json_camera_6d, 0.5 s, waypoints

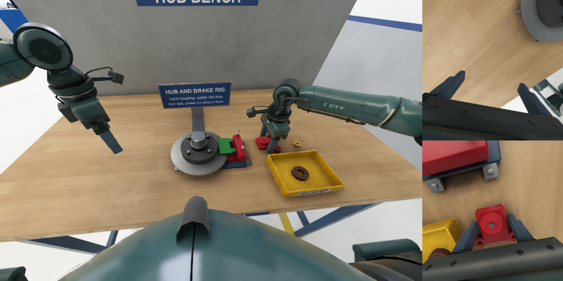R 212 8 544, 0 69 73, -10 -72 68, 64. L -278 -12 387, 0 70 72, 65 54 -53, 110. Base. Head -5 46. Camera 412, 0 -69 -72
{"right": {"position": [0.212, 0.008, 0.544], "rotation": [-0.995, 0.073, -0.068, -0.100, -0.722, 0.684], "gripper": 0.064}, "left": {"position": [-0.278, -0.012, 0.387], "rotation": [0.757, -0.469, 0.455, 0.653, 0.542, -0.529], "gripper": 0.110}, "base": [0.000, 0.000, 0.000], "head": [-0.089, 0.803]}

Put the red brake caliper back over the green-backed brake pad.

{"right": {"position": [0.212, 0.008, 0.544], "rotation": [-0.995, 0.073, -0.069, -0.100, -0.723, 0.684], "gripper": 0.040}, "left": {"position": [-0.278, -0.012, 0.387], "rotation": [0.757, -0.469, 0.455, 0.653, 0.542, -0.529], "gripper": 0.110}, "base": [0.000, 0.000, 0.000], "head": [-0.089, 0.803]}
